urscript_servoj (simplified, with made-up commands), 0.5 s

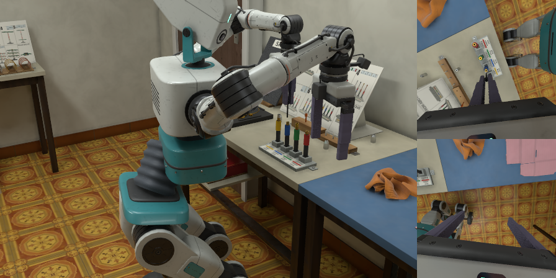R joints 13 118 11 112 126 -102 25, 306 -405 242, 0 0 -100, 0 -100 0, 128. L joints 123 24 -98 98 -59 92 -17, 399 67 199, 0 0 -100, -100 1 0, 10. Torso joints 195. Base. Camera -241 -1393 718, 22 90 -39, 97 -24 -2
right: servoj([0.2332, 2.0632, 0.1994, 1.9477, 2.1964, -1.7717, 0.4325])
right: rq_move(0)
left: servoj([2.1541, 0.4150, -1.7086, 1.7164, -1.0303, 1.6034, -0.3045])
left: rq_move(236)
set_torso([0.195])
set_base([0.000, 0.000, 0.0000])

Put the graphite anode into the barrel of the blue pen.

left: servoj([2.1405, 0.3995, -1.7146, 1.7236, -1.0432, 1.5841, -0.2899])
left: rq_move(255)
set_base([0.000, 0.000, -0.0002])
